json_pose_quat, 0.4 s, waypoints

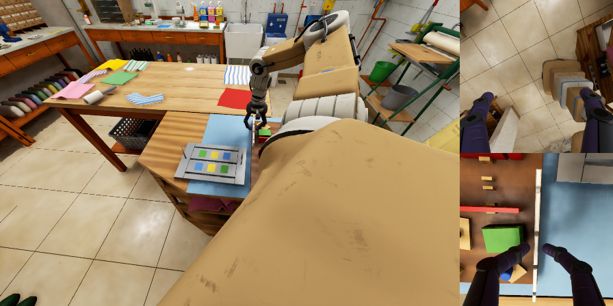R 245 -636 57, 0 0 -100, 92 40 0, 17, tips 0 -17 146, 0 17 147. L 330 335 340, 0 0 -100, 0 -100 0, 126, tips 0 75 146, 0 -74 147. Base. Head -60 50. Camera 54 -68 566, 32 -55 -77, -87 -50 0
{"right": {"position": [0.245, -0.636, 0.057], "rotation": [0.001, -0.547, -0.837, 0.000], "gripper": 0.017, "thumb": [0.000, -0.017, 0.146], "index": [0.000, 0.017, 0.147]}, "left": {"position": [0.330, 0.335, 0.340], "rotation": [0.000, 1.000, 0.000, -0.001], "gripper": 0.126, "thumb": [0.000, 0.075, 0.146], "index": [0.000, -0.074, 0.147]}, "base": [0.000, 0.000, 0.000], "head": [-1.045, 0.874]}

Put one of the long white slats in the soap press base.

{"right": {"position": [0.244, -0.636, 0.057], "gripper": 0.007, "thumb": [0.000, -0.012, 0.146], "index": [0.000, 0.012, 0.147]}, "left": {"rotation": [0.000, 1.000, 0.000, 0.000]}}
